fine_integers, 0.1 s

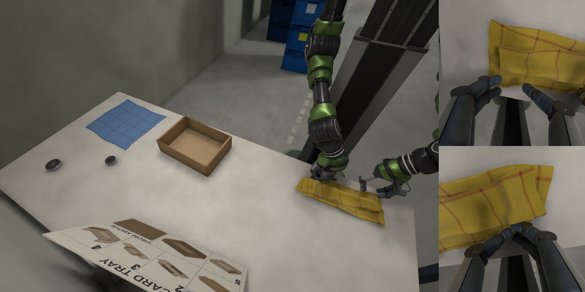R 411 -8 19, -1 -2 -100, 0 -100 2, 0, tips 0 -7 146, 12 7 148, -12 6 148. L 388 157 49, 1 1 -100, 23 -97 -1, 33, tips 0 26 146, 12 -24 147, -12 -25 147. Base. Camera 968 -90 693, -54 -37 -76, -56 83 -2
41083,-754,1859,31208,-31,-160,0,0,-730,14625,1152,685,14778,-1151,626,14788,38844,15746,4937,-31090,-3643,-147,3331,0,2588,14558,1151,-2448,14691,-1152,-2457,14666,0,0,0

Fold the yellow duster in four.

40969,-834,1512,31178,-29,-199,0,0,-397,14415,1152,28,14571,-1151,-29,14579,38519,15541,4075,-31009,-3760,21,4161,0,3063,14558,1152,-2970,14692,-1152,-2971,14666,7,-1,0
